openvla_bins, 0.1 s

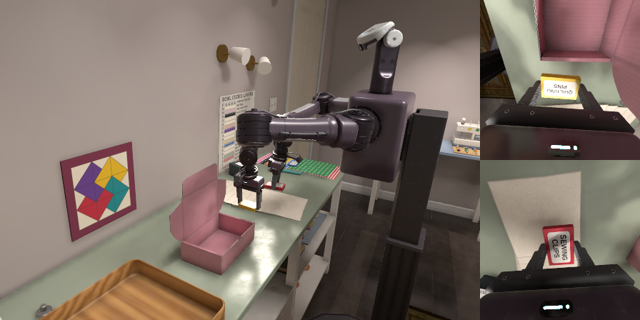R 161 110 1469, -12 93 35, -34 29 -89, 54. L 36 171 1270, 3 91 42, -85 -20 49, 73. Base. Camera 1517, 4 -95 -32

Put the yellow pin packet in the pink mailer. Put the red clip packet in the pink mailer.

128 128 128 128 128 128 120 128 128 128 128 128 128 163 126 148 130
